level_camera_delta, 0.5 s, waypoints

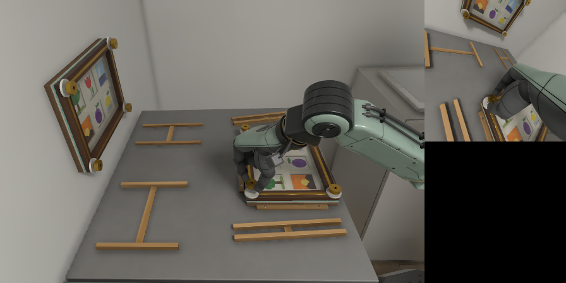R 69 456 486, -2 100 2, -62 -3 79, 9, tips 20 36 148, 21 74 150, 8 54 75, -14 51 67. Base. Camera 1306, -2 58 81, 100 4 0

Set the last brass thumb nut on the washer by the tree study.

R500505500501500499491t501508498i501491497m500499501r500499501
